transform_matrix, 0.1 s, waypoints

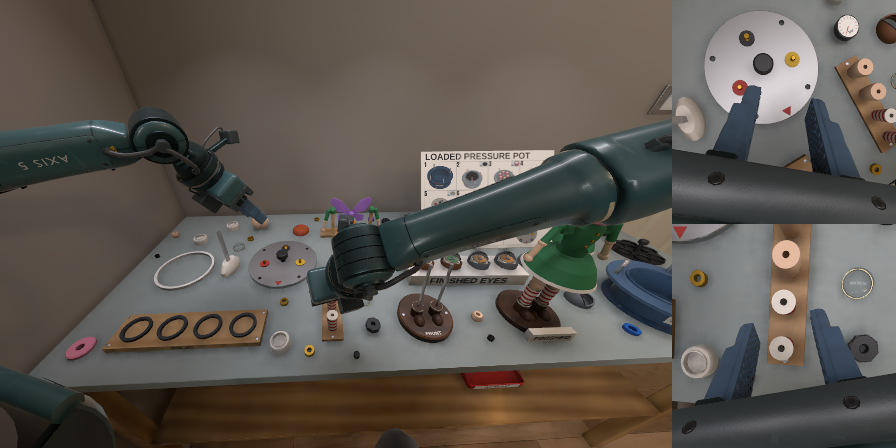R 402 87 850, 43 25 -87, 50 -87 0, 41. L 480 285 958, 48 -23 -85, -43 -90 0, 36. Base. Camera 116 20 1199, 82 19 -54, 22 -97 0
right matrix: 0.750 0.498 0.435 0.402 0.432 -0.867 0.248 0.087 0.500 0.002 -0.866 0.850; gripper: 0.041
left matrix: 0.763 -0.427 0.484 0.480 -0.363 -0.904 -0.226 0.285 0.534 -0.003 -0.845 0.958; gripper: 0.036
base: 0.000 0.000 0.000

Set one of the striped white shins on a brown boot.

right matrix: 0.750 0.497 0.436 0.403 0.431 -0.867 0.248 0.086 0.502 0.002 -0.865 0.850
left matrix: 0.763 -0.427 0.485 0.480 -0.363 -0.904 -0.226 0.285 0.535 -0.003 -0.845 0.958
